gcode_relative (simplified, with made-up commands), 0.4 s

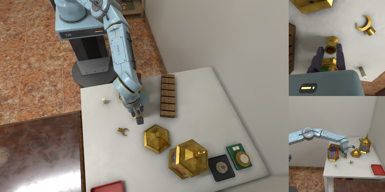R 769 230 48, 19 8 -98, 37 -93 0, 34. Camera 1030 180 707, -45 15 -88, 24 97 5

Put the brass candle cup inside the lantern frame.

G91 G1 X-0.1 Y0.1 Z-0.1 A0.0 B0.0 C0.0 S0.0
